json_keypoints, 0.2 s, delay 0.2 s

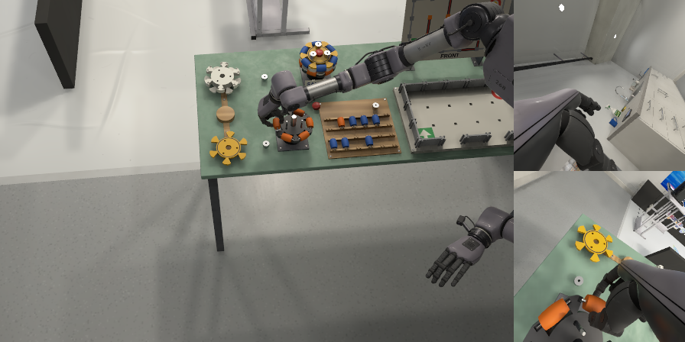R 466 -574 908, -35 20 -91, 69 -60 -40, 12, tips 14 28 124, 22 64 125, 5 45 63, -12 43 56, -28 40 51. L 484 216 1095, 72 25 -65, -69 13 -71, 96, tips 15 12 123, 26 -105 124, 5 -106 125, -16 -106 122, -40 -102 103. Base. Camera 1224 351 2556, -30 -41 -86, -82 57 1
{"right": {"points": [507.5, -598.2, 1018.0, 454.7, -564.2, 914.5, 476.6, -583.3, 901.9], "thumb": [14.2, 27.8, 123.8], "index": [22.0, 63.9, 125.5], "middle": [5.0, 44.9, 62.7], "ring": [-11.7, 42.6, 55.7], "little": [-27.7, 40.0, 51.4]}, "left": {"points": [398.0, 186.0, 1173.4, 444.1, 223.6, 1054.1, 524.1, 208.9, 1136.8], "thumb": [15.0, 12.0, 123.1], "index": [25.9, -105.4, 124.4], "middle": [5.0, -106.2, 125.3], "ring": [-16.1, -106.3, 121.7], "little": [-39.7, -102.0, 103.2]}, "base": [0.0, 0.0, 0.000]}

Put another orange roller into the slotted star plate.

{"right": {"points": [507.2, -598.1, 1008.5, 458.5, -567.6, 902.7, 472.3, -579.7, 894.8], "thumb": [16.0, 39.4, 121.2], "index": [21.0, 51.3, 121.5], "middle": [5.0, 44.9, 62.6], "ring": [-11.6, 42.1, 55.9], "little": [-27.5, 40.1, 51.4]}, "base": [-0.1, 0.1, 0.000]}
